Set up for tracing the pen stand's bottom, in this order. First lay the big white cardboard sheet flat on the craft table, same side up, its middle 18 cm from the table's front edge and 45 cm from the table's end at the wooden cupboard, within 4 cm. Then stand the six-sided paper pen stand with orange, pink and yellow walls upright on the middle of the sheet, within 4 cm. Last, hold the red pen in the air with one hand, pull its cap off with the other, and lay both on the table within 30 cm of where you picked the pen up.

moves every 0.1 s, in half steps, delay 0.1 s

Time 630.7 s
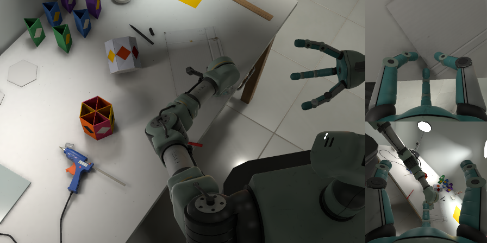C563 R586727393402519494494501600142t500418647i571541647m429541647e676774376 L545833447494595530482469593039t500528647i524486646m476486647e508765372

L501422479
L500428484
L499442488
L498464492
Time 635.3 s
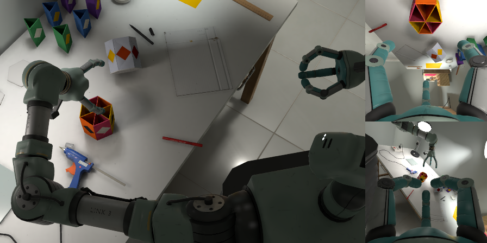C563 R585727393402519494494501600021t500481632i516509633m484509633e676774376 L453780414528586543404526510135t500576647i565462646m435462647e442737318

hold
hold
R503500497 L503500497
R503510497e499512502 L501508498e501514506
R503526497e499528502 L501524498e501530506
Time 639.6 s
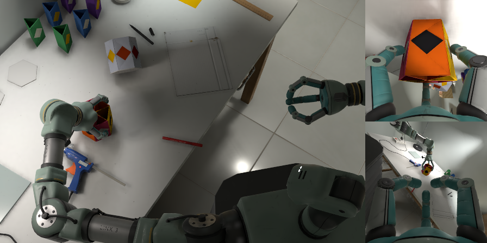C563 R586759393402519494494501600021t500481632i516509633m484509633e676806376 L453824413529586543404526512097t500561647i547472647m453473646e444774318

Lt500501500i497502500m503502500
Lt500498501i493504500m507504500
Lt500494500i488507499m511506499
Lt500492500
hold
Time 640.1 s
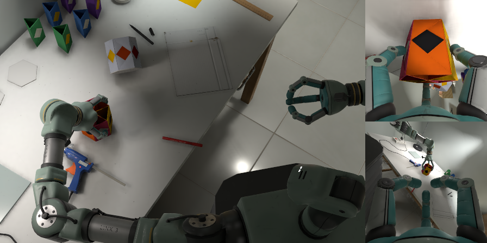C563 R586759393402519494494501600021t500481632i516509633m484509633e676806376 L453824413528586542404526512095t500561647i546474647m454474646e444774318

L503490497500502502500t500493501
L505482497499502502500
L514466497495500505500
L527452500493500506500i490507499m508504500
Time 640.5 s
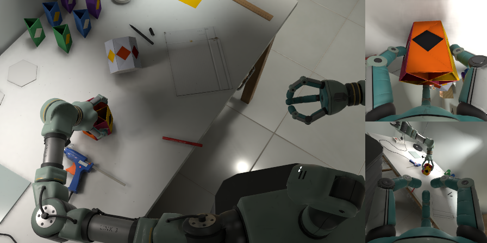C563 R586759393402519494494501600021t500481632i516509633m484509633e676806376 L454822413528587542404525512092t500560647i545473646m456475646e443773318

L550440504491498506500
L573438511491496506500t500487499i487510498m511506499
L599442519493492504500
L620448526495490503500
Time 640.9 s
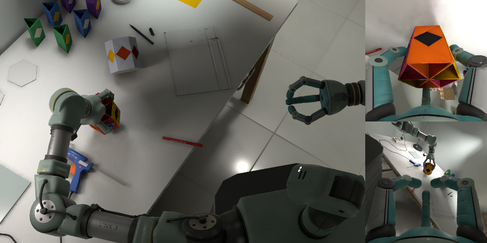C563 R586759393402519494494501600021t500481632i516509633m484509633e676806376 L463814414524589538403522509088t500558647i544475646m458476646e443770322

L633454531497490503500t500490500m511507499
L639458536496490501500i487511499
L635464547498488500500
L628472559498486500500
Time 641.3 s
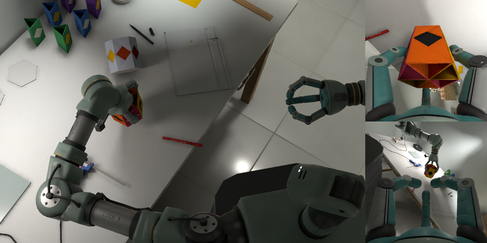C563 R586759393402519494494501600021t500481632i516509633m484509633e676806376 L483808419521590538402521503088t500558647i544475647m459476647e447770332

L618482578500484500500
L609490593500484500500
L600496605500482500500
L596500612500482500500
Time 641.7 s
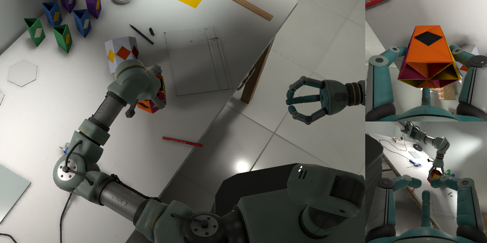C563 R586759393402519494494501600021t500481632i516509633m484509633e676806376 L500806432518591539402521495088t500558647i544476647m459476647e457771350

L594500615500482500500
L593502617502482501500i487511498m509507499
L593502617502482501500
L590506616502484501500
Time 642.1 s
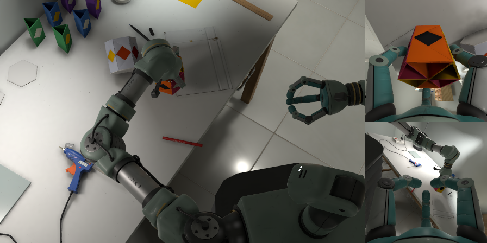C563 R586759393402519494494501600021t500481632i516509633m484509633e676806376 L514807450514591540403521485088t500559647i544476647m459477647e472770367

L587510612502484500500
L582522606502486500500
L574534599
L563548589
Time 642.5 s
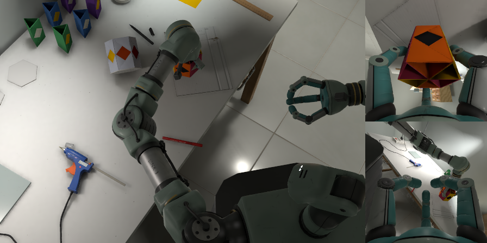C563 R586759393402519494494501600021t500481632i516509633m484509633e676806376 L527810468511591541405521478088t500559647i544476647m459477647e492769380

L552554576
L539558558502498501500
L526552539
L514544521
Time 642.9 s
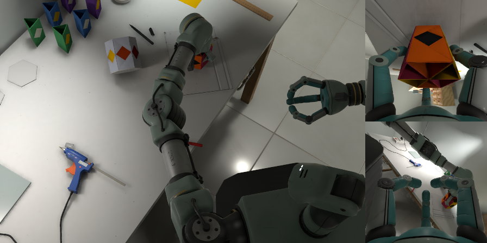C563 R586759393402519494494501600021t500481632i516509633m484509633e676806376 L535818479510591541405521477088t500559647i544476647m459477647e509768386

L506532509i487511498m508506499
L500520502
L500510498500500500500
hold
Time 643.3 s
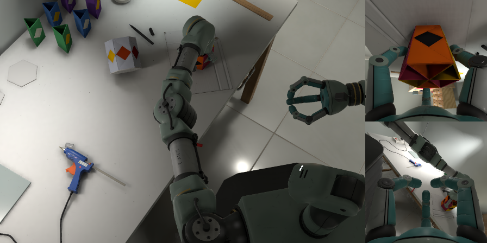C563 R586759393402519494494501600021t500481632i516509633m484509633e676806376 L536822480510590542405521477088t500559647i544476647m458477647e514768387

hold
hold
hold
hold
Lt501491501i490510499m506505500
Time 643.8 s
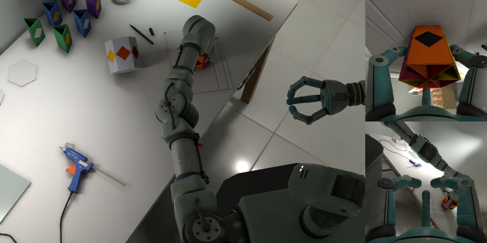C563 R586759393402519494494501600021t500481632i516509633m484509633e676806376 L536822480510591541405521477088t500559647i544476647m458477647e515768387

Lt501499502i499503502m497499502
Lt500510503i511495504m484490503
Lt500520500i524485501m479486501
Lt500520498i522485499m477485498
Li516489497
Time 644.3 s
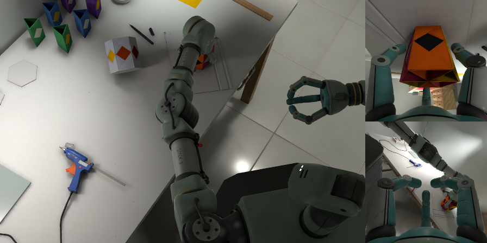C563 R586759393402519494494501600021t500481632i516509633m484509633e676806376 L536823480510591541405521477123t500573649i559467650m441467650e514768387

Li509494497m491495497
Lt500501500
Lt500501500
hold
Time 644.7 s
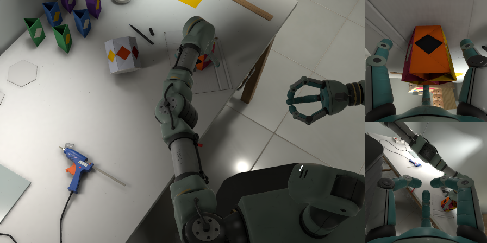C563 R586759393402519494494501600021t500481632i516509633m484509633e676806376 L536823480510591541405521477142t500581647i571459647m429460646e514768387

L499492494t500488500i493504500m508504500
L499482494i489506500m511506500
L499464496t500489500i490506500m511506500
L499440496t500493500i491505500m510505500
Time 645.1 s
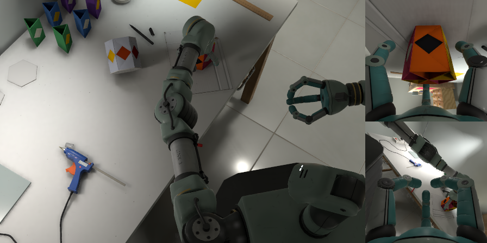C563 R586759393402519494494501600021t500481632i516509633m484509633e676806376 L536822480510591541405521477124t500570647i561465647m439465647e514768387

L499418494t500495500i490506500m510506500
L499396488t500495500i490506500m510506500
L495386479500498500500t500495499i490506500m510506500
L492388467498494499500t500493500i490506500m510506500
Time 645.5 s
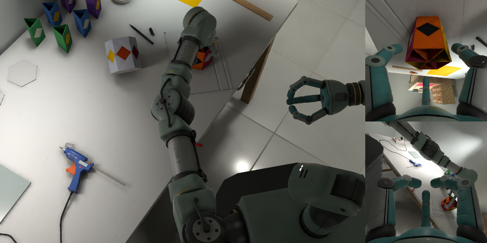C563 R586759393402519494494501600021t500481632i516509633m484509633e676806376 L536808480510590541405521477103t500563647i550471647m450472647e510763387

L487402454494486499500t500493500i490506500m510506500
L483424438491478496500t500492500i490506499m510506498
L478446427486470495500t500492500i490506495m510506494
L475466416484462494500t500491500i490506491m510506490
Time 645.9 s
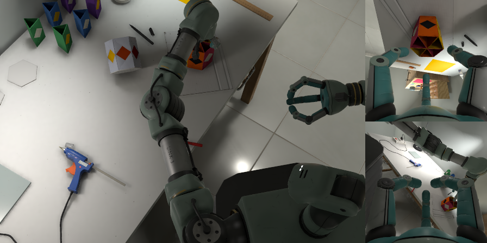C563 R586759393402519494494501600021t500481632i516509633m484509633e676806376 L534795472507592539408521467078t500554647i538478646m463479645e502759386

L474480410482458494500t500491500i489506487m511506488e442488481
L471486408480456495500t500489495i490505490m510505491
L471490408480454493500t500488490i490505494m510505495
L471490408480454493500t500488488i491505498m509505498
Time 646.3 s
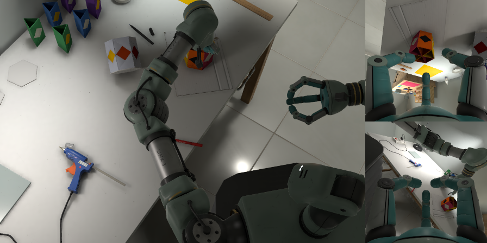C563 R586759393402519494494501600021t500481632i516509633m484509633e676806376 L529793459502595532418520446050t500540643i526485633m475486633e492757383

L471492406480454493500t500488490m505503500
L471498406480454493500t500491494m504503500
L472512404480456493500t500493498i496503500m504502500
L474530403482458494500t500495499i497502500m503502500
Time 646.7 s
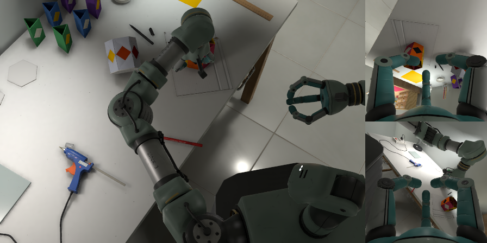C563 R586759393402519494494501600021t500481632i516509633m484509633e676806376 L525792445499597522435516426031t500528633i519489632m482489633e483753378

L475552399482462494500t500495500
L477570397483464496500t500495500
L476584395484466494500t500497499i499501499m501501499
L478592394484466496500t500497499i496502498m504502498e449550451
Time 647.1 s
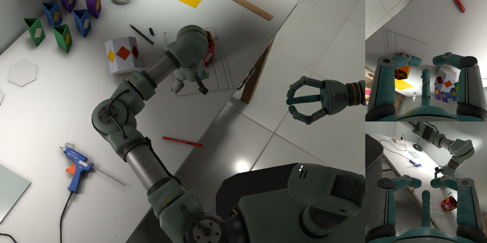C563 R586759393402519494494501600021t500481632i516509633m484509633e676806376 L521802429498599514451511413024t500522632i517490632m483491633e474755372

L478596394484466496500t500499500i499500500m501500500
L478596394484468496500t500498500i497501499m503502499
L479592398486468495500t500498501i502499501m498499501
L481584408488472495500
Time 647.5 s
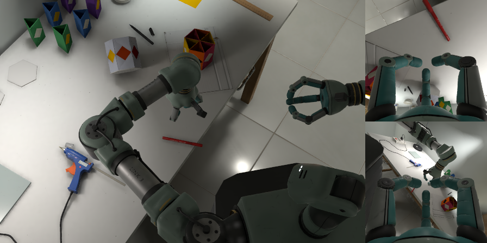C563 R586759393402519494494501600021t500481632i516509633m484509633e676806376 L517817414498600506467505406019t500520632i514491631m486492632e466763363

L485568421489476497500i502499501
L490552441491482498500
L494532460493488498500
hold
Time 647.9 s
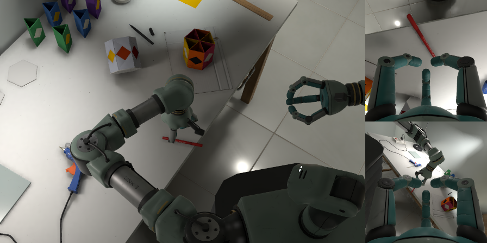C563 R586759393402519494494501600021t500481632i516509633m484509633e676806376 L515826403500600501478501402021t500519633i516491632m484491632e462768357

hold
L499500496
hold
hold
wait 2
